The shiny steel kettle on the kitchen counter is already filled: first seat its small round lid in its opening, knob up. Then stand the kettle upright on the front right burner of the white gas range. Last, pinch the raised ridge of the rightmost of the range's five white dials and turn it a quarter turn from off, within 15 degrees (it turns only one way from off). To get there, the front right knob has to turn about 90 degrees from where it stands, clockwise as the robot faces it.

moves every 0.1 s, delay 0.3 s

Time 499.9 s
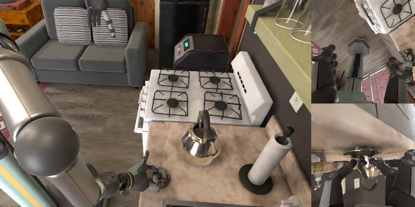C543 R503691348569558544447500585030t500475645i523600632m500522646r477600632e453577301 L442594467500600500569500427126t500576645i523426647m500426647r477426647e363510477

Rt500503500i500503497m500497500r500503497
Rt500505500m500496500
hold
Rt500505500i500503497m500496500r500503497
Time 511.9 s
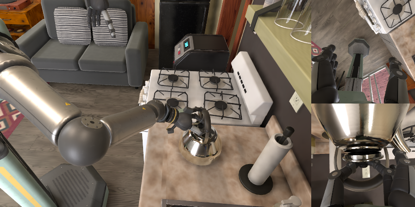C543 R551662386588547508489503599013t500484644i523578645m500514645r477577645e463588312 L442594467500600500569500427126t500576645i523426647m500426647r477426647e363510477

R498501500
R498502500
R498502500
R497503500
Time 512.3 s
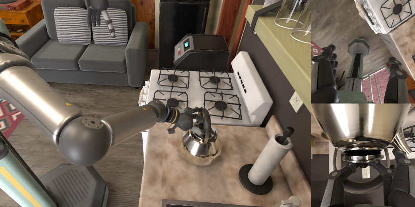C543 R551662386588547508489503599012t500484644i523578645m500514645r477577645e463589313 L442594467500600500569500427126t500576645i523426647m500426647r477426647e363510477

R497505500
R497506500
hold
R498505499
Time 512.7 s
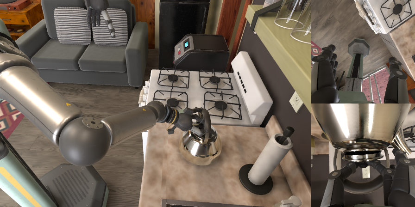C543 R551663386588546508489503599012t500484644i523578645m500514645r477577645e463589313 L442594467500600500569500427126t500576645i523426647m500426647r477426647e363510477

hold
hold
hold
hold
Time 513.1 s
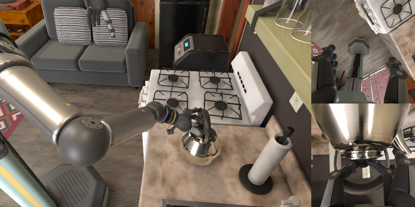C543 R551663386588546508489502599012t500484644i523578645m500514645r477577645e463590313 L442594467500600500569500427126t500576645i523426647m500426647r477426647e363510477

hold
hold
hold
hold
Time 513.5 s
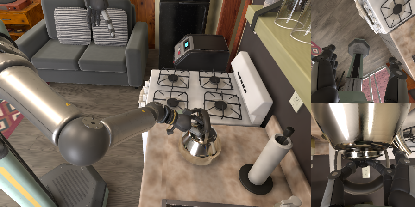C543 R550663386588546508489502599012t500484644i523578645m500514645r477577645e463590313 L442594467500600500569500427126t500576645i523426647m500426647r477426647e363510477

R500506500
R500509500
R500512500
R500515499
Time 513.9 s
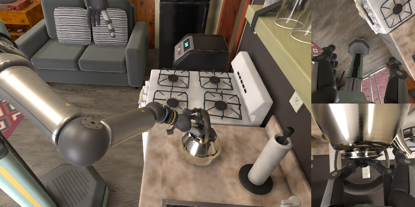C543 R550664386588546508489502599012t500484644i523578645m500514645r477577645e463590313 L442594467500600500569500427126t500576645i523426647m500426647r477426647e363510477

R499517499
R498519499
hold
hold
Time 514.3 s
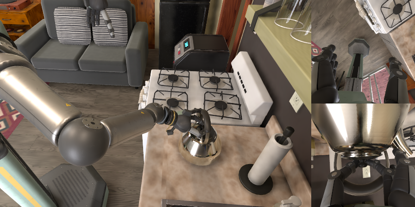C543 R550664386589544509490501599012t500483644i523578645m500513644r477577645e463591313 L441594467501600500569500427126t500576645i523426647m500426647r477426647e364510477

R498514499
R499509499
R499505499
R499502499
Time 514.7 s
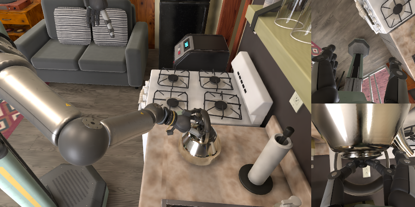C543 R550664386589544509490501599012t500483644i523577645m500512644r477577645e463591314 L441594467501600500569500427126t500576645i523426647m500426647r477426647e364510477

R500501499
hold
hold
hold
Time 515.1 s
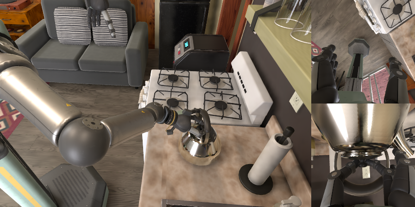C543 R550664386588546509489502599012t500483644i523577645m500513644r477577645e463590313 L442594467500600500569500427126t500576645i523426647m500426647r477426647e364511477

hold
hold
hold
hold
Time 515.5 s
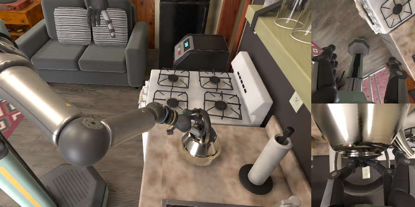C543 R550664386588546509489502599012t500483644i523577645m500513644r477577645e463590313 L442594467500600500569500427126t500576645i523426647m500426647r477426647e363510477

hold
R499500500
R498499501
R498498501
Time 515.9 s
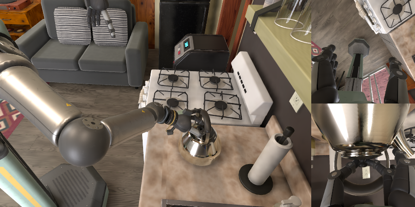C543 R550664386588546509489502599012t500483644i523577645m500513644r477577645e463590313 L442594467500600500569500427126t500576645i523426647m500426647r477426647e363510477

R498497501
hold
R499497501t500507498m500491497
Rt500504499m500495499
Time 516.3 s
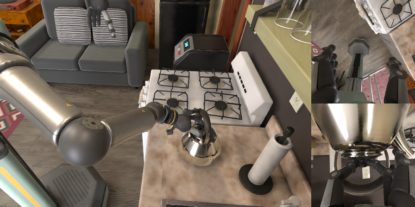C543 R550664386588547508489503599012t500483644i523577645m500512645r477577645e463589313 L442594467500600500569500427126t500576645i523426647m500426647r477426647e363510477

Rt500505499i500502499r500502499
Rt500507498m500491497r500501499
R498497500t500508497i500501500m500489496r500501500
R498496500t500510497m500488495
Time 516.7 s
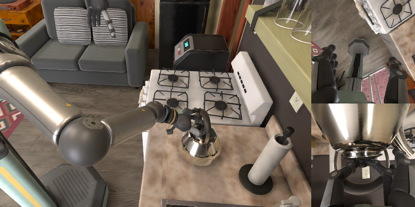C543 R550663386588547508489503599013t500483644i523577645m500513645r477578645e463589313 L442594467500600500569500427126t500576645i523426647m500426647r477426647e363510477

R498494500502498501500t500511496m500486494r500499500
R498492500503496502500i500499500m500485493
R498492500502495503500r500499500
R498495499500495503500t500511496i500499500
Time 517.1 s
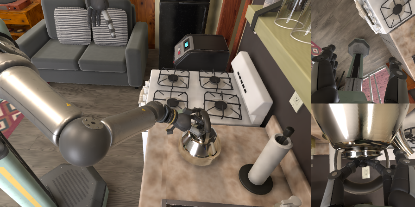C543 R550663386588547509489503599012t500483644i523579645m500513645r477579645e463589312 L443594467500600500569500427126t500576645i523426647m500426647r477426647e363510477

hold
hold
hold
hold
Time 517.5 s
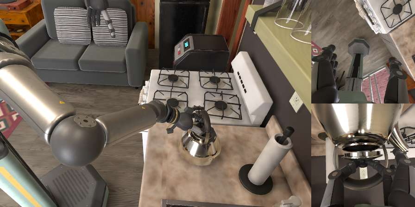C543 R550661386585550515482500598012t500484644i523578645m500513645r477578645e461585310 L442594467500600500569500427126t500576645i523426647m500426647r477426647e363510477

R498498500
hold
R498499500
R498502500
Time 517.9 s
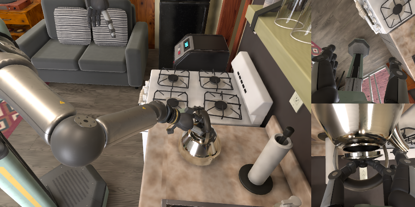C543 R550661386585551516482500598011t500484644i523578645m500513645r477578645e461585310 L443594467500600500569500427126t500576645i523426647m500426647r477426647e363510477

R499504499
R500502500
R500501500
R501500500
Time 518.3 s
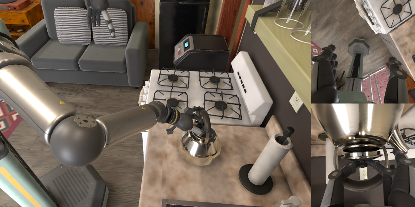C543 R550662386585551516482500598011t500484644i523578645m500513645r477578645e461585310 L442594467500600500569500427126t500576645i523426647m500426647r477426647e363510477

R500500500
R499501501
R499502501
R498504500
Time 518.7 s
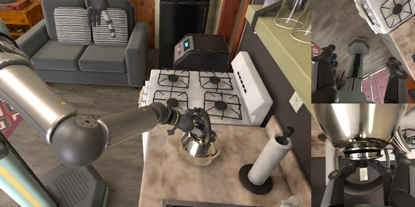C543 R551663386585551515482500598011t500484644i523578645m500513645r477578645e461586310 L442594467500600500569500427126t500576645i523426647m500426647r477426647e363510477

R498507500
R497509500
R497512500
R497514499
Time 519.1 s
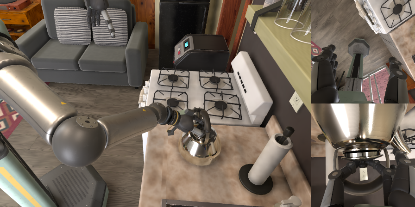C543 R551663386585550515482500598011t500484644i523578645m500513645r477578645e461586311 L442594467500600500569500427126t500576645i523426647m500426647r477426647e363510477

R496516499
R496519499
R496520499
R496520498
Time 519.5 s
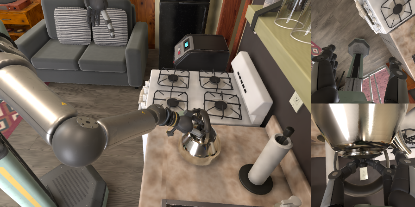C543 R550664386586548516482500598011t500484644i523578645m500513645r477578645e462587311 L442594467501600500569500427126t500576645i523426647m500426647r477426647e363510477

hold
R497520498
R498517498
R498512497499499502500
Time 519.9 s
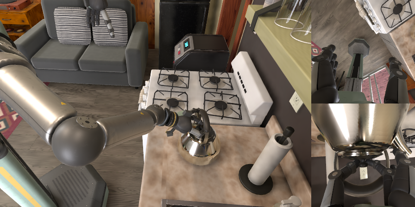C543 R550664386587547516482500598011t500484644i523578645m500513644r477578645e462588311 L441594467501600500569500427126t500576645i523426647m500426647r477426647e364510477

R499507497499499500500
R500503497499500499500
R500501497
R499501498500500500500
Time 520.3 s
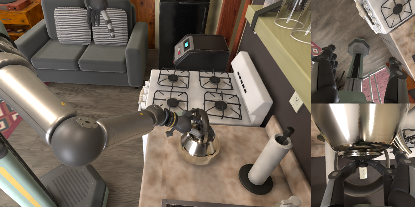C543 R549664386587547516481500598011t500485644i523578645m500513644r477578645e462588311 L442594467501600500569500427126t500576645i523426647m500426647r477426647e364511477

hold
hold
hold
R498499500
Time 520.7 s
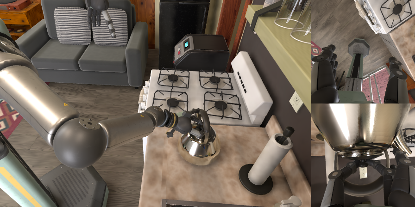C543 R550664386588545517481500598011t500485644i523578645m500513645r477578645e461588311 L443594467500600500569500427126t500576645i523426647m500426647r477426647e363510477

R498497500
Rt500508497m500487496
Rt500504498m500492498
Rt500503499i500501500m500494499r500501500
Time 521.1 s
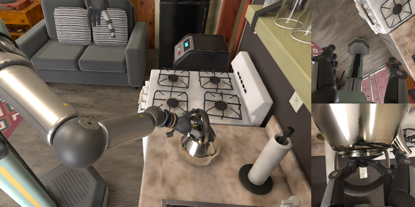C543 R550664386587546517481500598011t500485644i523578645m500513645r477578645e461587311 L442594467500600500569500427126t500576645i523426647m500426647r477426647e363510477

Ri500503499r500503499
Rt500506498i500502499m500491497r500502499
R499501501t500507498m500489496r500500501
R498504500t500508497i500499500m500488495r500499501
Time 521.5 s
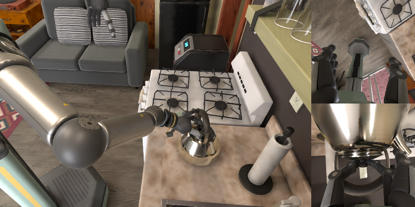C543 R549664386587546517481500598012t500484644i523578645m500513645r477578645e461587310 L442594467500600500569500427126t500576645i523426647m500426647r477426647e363510477

R498507500t500510497m500487495r500498501
R497509500t500511496i500499501m500485494r500499500
R497509500499500501500t500510496i500499501
R498508500r500499500
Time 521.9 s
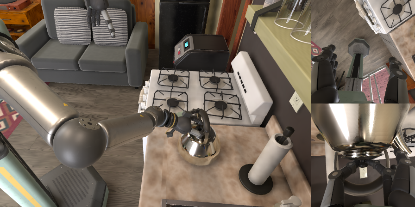C543 R550664386588545517482500598011t500484644i523579644m500513645r477580645e461588311 L442594467500600500569500427126t500576645i523426647m500426647r477426647e363510477

R498505500r500499500
R499501500
hold
hold
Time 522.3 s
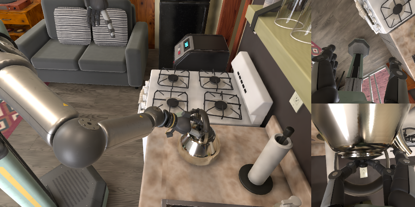C543 R549664386588545516482500598010t500485644i523578645m500512645r477578645e461588311 L442594467501600500569500427126t500576645i523426647m500426647r477426647e363510477

hold
hold
Rt500507498m500490496
Rt500502499m500497499
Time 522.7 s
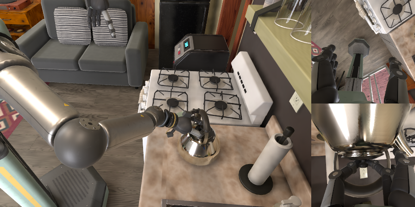C543 R550664386588546516482500598006t500486643i523578645m500510645r477577645e461588311 L443594467500600500569500427126t500576645i523426647m500426647r477426647e363510477

Rt500499500m500501500
hold
Rt500499500m500502500
Rt500499500m500502500
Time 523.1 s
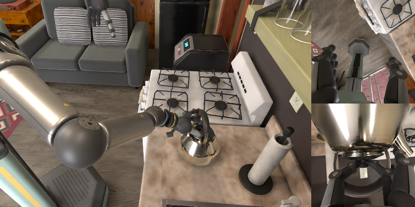C543 R550664386588546516482500598006t500486644i523578645m500510645r477577645e461588311 L442594467500600500569500427126t500576645i523426647m500426647r477426647e363510477

Rt500497500m500504500
Rt500492500i500508496m500510501r500508496
Rt500490501i500514492m500512502r500514492
Rt500489501i500514492m500513502r500514492
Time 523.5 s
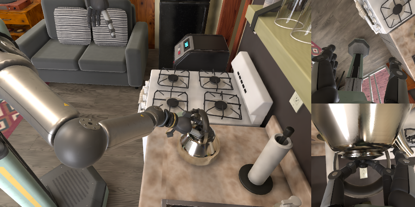C543 R550664386588546516482500598009t500485643i523578645m500511645r477577645e461588311 L442594467500600500569500427126t500576645i523426647m500426647r477426647e363510477

R496499500t500490502i500513491m500510502r500516490
R487495499499499500500i500512491m500507501r500512492
R478489498498497501500t500498501i500510492m500499500r500510492
R474482498496493502500t500511497i500504497m500484495r500502498
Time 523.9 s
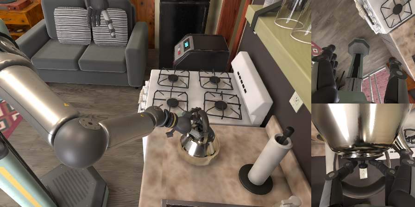C543 R549665386587546516482500598029t500476644i523591638m500523646r477590638e461588311 L442594467500600500569500427126t500576645i523426647m500426647r477426647e363510477

R474477499493490503500t500522493i500496503m500468488r500496503
R478475499491487505500t500502500i500502498m500500501r500502498e485475484
R484476499491486505500t500497502m500509504
R489480499493489504500
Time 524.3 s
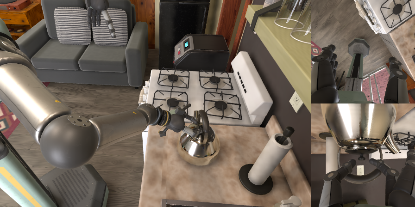C543 R540659385585549520474505596025t500476644i523600631m500519645r477600631e459582307 L442594467500600500569500427126t500576645i523426647m500426647r477426647e363510477

R492487499495492503500
R496492500497496502500
hold
Rt500499500
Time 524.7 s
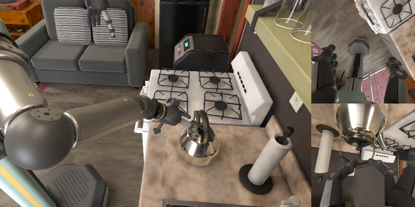C543 R534650385577557528457514589025t500478645i523602629m500520647r477602629e452571301 L442594467500600500569500427126t500576645i523426647m500426647r477426647e363510477

R498499500
Rt500499500m500501500
Rt500492502i500497503m500508502r500496503
Rt500475505i500488510m500522504r500488510
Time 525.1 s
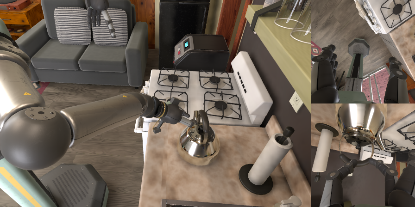C543 R533650385576559529455515588027t500477645i523602629m500522647r477602629e451570300 L442594467500600500569500427126t500576645i523426647m500426647r477426647e363510477

Rt500462503i500478515m500541502r500478515
Rt500456499i500475515m500543499r500476515
Rt500468497m500529497r500481510
Rt500481496m500517496
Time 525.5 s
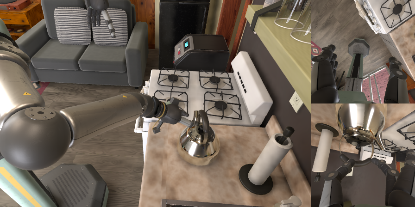C543 R533650385576559529455515588052t500465649i523596634m500534650r477596634e451570300 L442594467500600500569500427126t500576645i523426647m500426647r477426647e363510477

Rt500488496
Rt500494497
R499498500t500498498i500497500m500500499r500498500
R501493502498497500500t500504499i500494500m500495499r500495500
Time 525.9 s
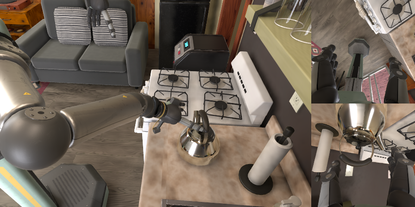C543 R533650385576559529455515588125t500429647i523575646m500571648r477575646e451570300 L442594467500600500569500427126t500576645i523426647m500426647r477426647e363510477

R503487504496494502500t500507500i500491500m500492500r500492500
R506480506493490503500t500510500i500490500m500490500r500490500
R507476507491487504500t500510500i500490500m500490500r500489500
R507477507491486505500t500508500i500490500m500489500r500489500
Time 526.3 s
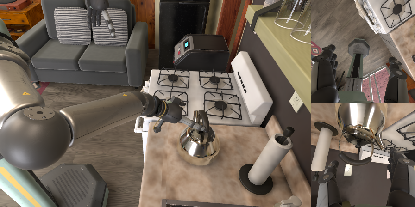C543 R534648385574560530452517586124t500428645i523570647m500570647r477570647e451570300 L442594467500600500569500427126t500576645i523426647m500426647r477426647e363510477

R508479506490485506500t500507499i500489499m500489499r500489499
R508484504490485505500t500506500i500489500m500489500r500489500
R507490503490486505500t500506500i500489500m500489500r500489500
R506494502490486505500t500507499i500489500m500489500r500489500
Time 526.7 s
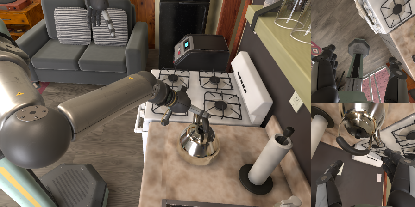C543 R537639388564569535435523572101t500439646i523558647m500557647r477557647e451570301 L442594467500600500569500427126t500576645i523426647m500426647r477426647e363510477

R506496501489486505500t500508500i500489500m500488500r500488500
R506499500489485505500t500509500i500488500m500488500r500488500
R506501500490485505500t500510500i500489500m500489500r500489500
R506503499490486505500t500510500i500495500m500495500r500495500
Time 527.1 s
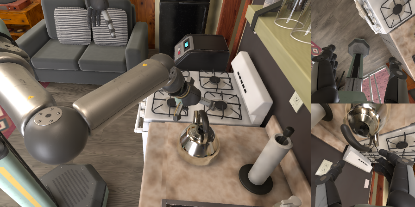C543 R541636389550579537419527552082t500445645i523545647m500544647r477544647e456574305 L442594467500600500569500427126t500576645i523426647m500426647r477426647e363510477

R505504499489486505500t500510500i500495500m500496500r500496500
R505504499489486505500t500510500
R504504499490486505500t500510500e520506531
R503504500491488504500t500506499i500496499m500495499r500495499e516492525
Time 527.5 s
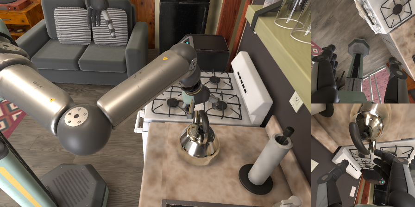C543 R543637389535588533408526528061t500455645i523534647m500534647r477534647e464581314 L442594467500600500569500427126t500576645i523426647m500426647r477426647e363510477

R503502500492490503500t500501500i500499500m500499500r500499500e513484521
R503501499493491503500t500502500e511482519
R502500499495493502500t500502500i500501500
R501499498496495501500e505491511
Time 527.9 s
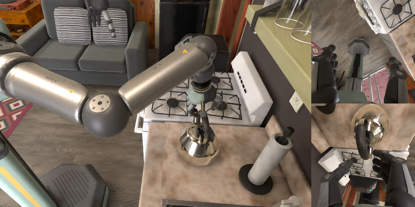C543 R545640389522594526402521505049t500464645i523531646m500530646r477531646e472582325 L443594467500600500569500427126t500576645i523426647m500426647r477426647e363510477

hold
hold
Rt500501500
hold
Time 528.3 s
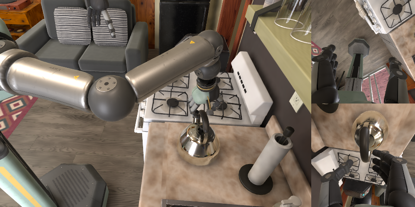C543 R547640388517596522402518494048t500466645i523531646m500531647r477531647e475577331 L442594467500600500569500427126t500576645i523426647m500426647r477426647e363510477

hold
hold
hold
R498498501
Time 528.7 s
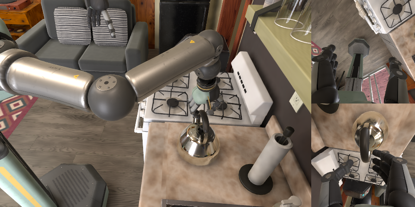C543 R547640388517596522402518494047t500466645i523531646m500531647r477531647e475576332 L442594467500600500569500427126t500576645i523426647m500426647r477426647e363510477

hold
hold
R497506500500503500500t500501500i500499500m500499500r500499500
R497514501500505500500t500505500i500496500m500495500r500495500e499500499
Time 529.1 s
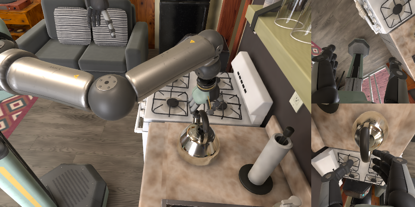C543 R547640388517596522402518494047t500466645i523531646m500531647r477531647e475576332 L442594467500600500569500427126t500576645i523426647m500426647r477426647e363510477

R498518502500504500500i500492500
R500518503t500505500i500495500m500495500r500495500
R500518503t500506500i500495500m500495500r500495500
R501513503t500506500i500496500m500495500r500495500
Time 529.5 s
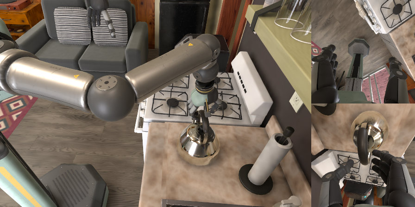C543 R546644388518596521402518499043t500468645i523529646m500529647r477529647e475576331 L442594467500600500569500427126t500576645i523426647m500426647r477426647e363510477

R500506502t500501500i500500501m500499500r500499500
Rt500508498i500496499m500496499r500496499
Rt500502500i500499500m500499500r500499500
Rt500505498i500497499m500497499r500497499
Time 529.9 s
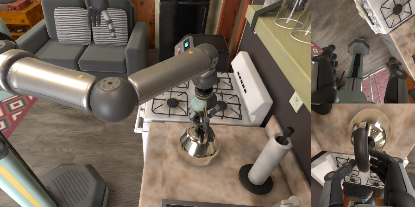C543 R547652390517596520402518499031t500474645i523523646m500523647r477523647e475578332 L443594467500600500569500427126t500576645i523426647m500426647r477426647e363510477

R498499500t500510497i500494499m500494499r500494499
Rt500499500i500500501m500500501r500499500
Rt500500502i500499501m500499501r500501501
Rt500496502i500497501m500497501
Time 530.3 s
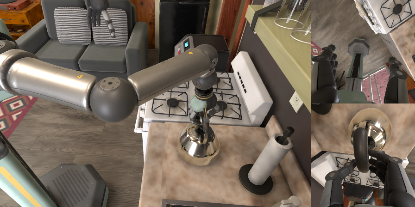C543 R547652390518596520402518499026t500478644i523521646m500521646r477522646e475578332 L442594467500600500569500427126t500576645i523426647m500426647r477426647e363510477

Ri500495500m500495500r500501500
Ri500494500m500494500
Ri500494500m500494500
Ri500495500m500495500
